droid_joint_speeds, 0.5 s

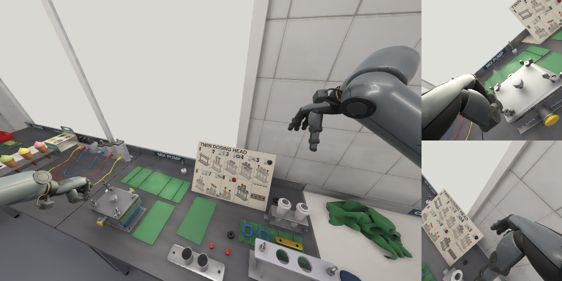R joints 43 76 -9 125 74 -97 48, 530 -276 482, 0 0 -100, 100 0 0, 96, tips 17 -13 122, 29 106 123, 6 107 125, -18 107 121. L joints 9 104 -37 95 130 -22 -39, 500 557 172, 9 1 -100, -96 27 -8, 0, tips 35 -47 87, 23 -37 119, 6 -44 76, -13 -40 67. Torso joints 761. Base. Camera 139 3 715, 83 3 -55, 4 -100 0

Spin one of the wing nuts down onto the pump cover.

[0.00, 0.00, 0.00, 0.00, 0.00, 0.00, 0.00, 0.00, 0.000, 0.000, 0.000, 0.000, 0.000, 0.000, 0.000, 0.000, 0.000, 0.000, 0.000, 0.000, 0.06, -0.14, -0.05, -0.15, -0.19, -0.21, 0.10, 1.00, 0.006, 0.005, -0.005, 0.001, -0.003, -0.001, 0.000, 0.000, 0.000, 0.000, 0.000, 0.000, 0.000, 0.000, 0.000, 0.000]
